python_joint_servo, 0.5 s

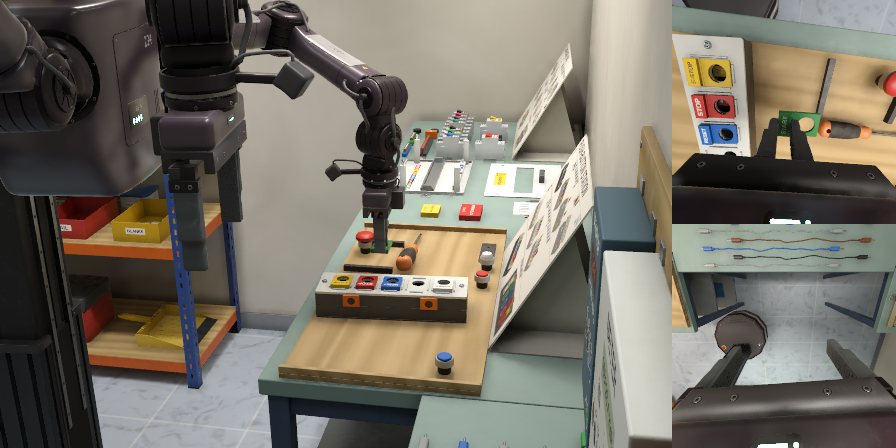R joints 2 138 -7 102 -74 46 104, 381 -482 428, 0 0 -100, 0 -100 0, 110. L joints 83 57 -105 98 -70 -7 126, 455 297 98, 0 1 -100, 7 100 1, 15. Torso joints 858. Base. Camera 612 -1199 711, -15 92 -35, 99 14 -4
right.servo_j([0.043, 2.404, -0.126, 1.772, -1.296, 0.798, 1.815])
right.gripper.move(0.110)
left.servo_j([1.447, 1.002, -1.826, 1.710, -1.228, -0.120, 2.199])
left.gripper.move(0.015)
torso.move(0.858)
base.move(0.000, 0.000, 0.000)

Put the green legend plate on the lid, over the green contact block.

right.servo_j([0.048, 2.401, -0.128, 1.777, -1.296, 0.795, 1.817])
left.servo_j([1.456, 0.628, -1.779, 1.446, -1.285, -0.064, 2.358])
left.gripper.move(0.000)
torso.move(0.859)
